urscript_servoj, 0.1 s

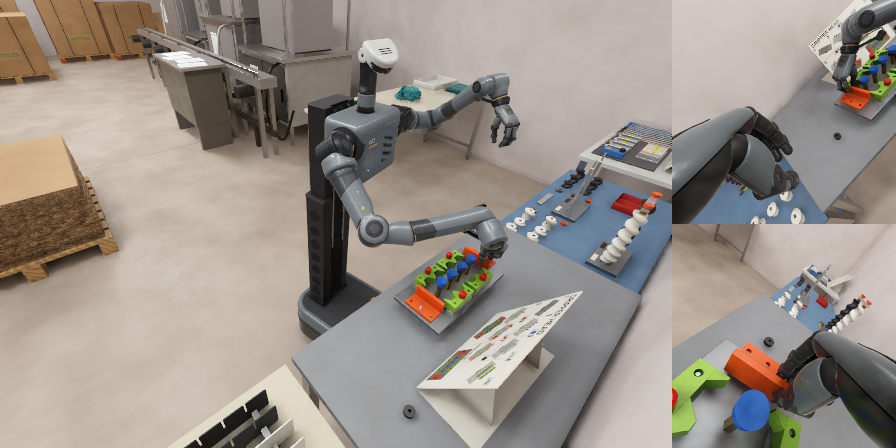R joints 46 26 -41 83 73 -68 -34, 600 11 126, -3 6 -100, 20 98 5, 6, tips 17 35 123, 24 58 125, 6 57 124, -14 43 56. L joints 1 71 36 127 91 -93 6, 449 380 410, 0 0 -100, -91 42 0, 22, tips 17 -27 124, 25 -66 125, 6 -66 124, -13 -40 67. Torso joints 733. Base. Camera 681 -970 898, -49 63 -61, 78 63 2
servoj([0.8036, 0.4578, -0.7163, 1.4552, 1.2820, -1.1875, -0.5903]) # right
rq_move(240) # right
set_thumb([0.017, 0.035, 0.123]) # right
set_index([0.024, 0.058, 0.125]) # right
set_middle([0.006, 0.057, 0.124]) # right
set_ring([-0.014, 0.043, 0.056]) # right
servoj([0.0114, 1.2363, 0.6239, 2.2163, 1.5822, -1.6264, 0.1088]) # left
rq_move(196) # left
set_thumb([0.017, -0.027, 0.124]) # left
set_index([0.025, -0.066, 0.125]) # left
set_middle([0.006, -0.066, 0.124]) # left
set_ring([-0.013, -0.040, 0.067]) # left
set_torso([0.733])
set_base([0.000, 0.000, 0.0000])

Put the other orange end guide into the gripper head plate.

servoj([0.7963, 0.4546, -0.7201, 1.4480, 1.2788, -1.1784, -0.5997]) # right
rq_move(255) # right
set_thumb([0.022, 0.065, 0.110]) # right
set_index([0.023, 0.040, 0.118]) # right
set_middle([0.006, 0.044, 0.117]) # right
set_ring([-0.013, 0.043, 0.056]) # right
servoj([0.0110, 1.2359, 0.6249, 2.2171, 1.5825, -1.6269, 0.1091]) # left
rq_move(195) # left
set_base([0.000, 0.000, 0.0003])
